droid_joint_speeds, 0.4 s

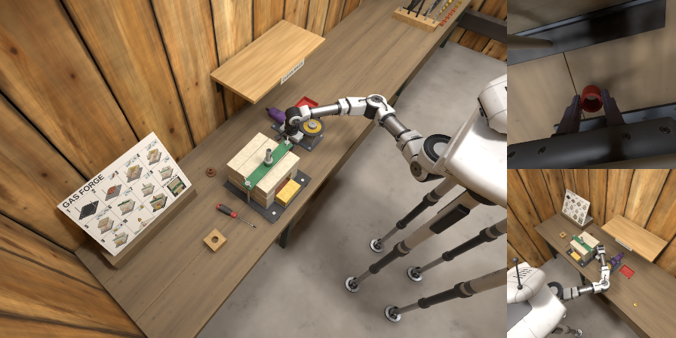R joints 37 83 -91 88 -97 89 -39, 799 73 36, 0 -1 -100, 100 0 0, 32. Torso joints 653. Base. Camera 346 868 1252, 35 -40 -85, -77 -64 -1

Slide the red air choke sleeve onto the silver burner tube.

[0.03, 0.15, 0.30, -0.05, 0.28, 0.21, -0.01, 0.83, 0.004, 0.000, 0.000, 0.000]
